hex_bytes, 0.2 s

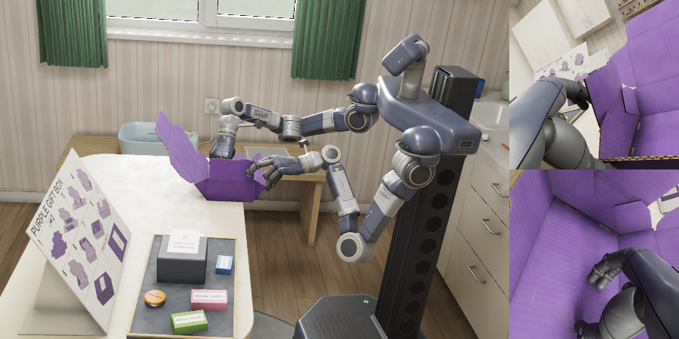R -37 889 1828, -1 100 0, -21 0 -98, 49, tips 15 15 124, 24 79 125, 6 79 125, -10 40 66, -21 39 60. L 76 825 1670, -69 72 -7, 65 65 40, 84, tips 15 3 125, 24 -96 125, 7 -96 125, -10 -40 66, -22 -40 59. Base. Camera 1747, 3 43 90, 100 -7 0

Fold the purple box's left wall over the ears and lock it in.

80080080080080080086B80080080080080080080080080080080080080080080084778183479A7FB7E41F5800800800800800800800800800800800800800800800800800800
